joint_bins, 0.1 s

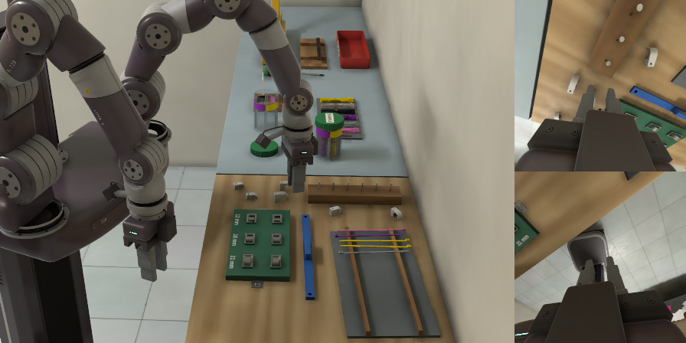R joints -5 -6 33 125 0 28 4, 307 -167 117, 0 0 -100, 0 -100 0, 24. L joints 23 22 28 104 0 26 16, 384 328 49, 0 0 -100, 63 -78 0, 24. Torso joints 656. Base. Camera 929 -1055 920, -37 79 -49, 91 42 0

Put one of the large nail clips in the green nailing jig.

128 128 128 128 128 128 128 66 129 120 129 136 128 127 129 66 128 128 128 128
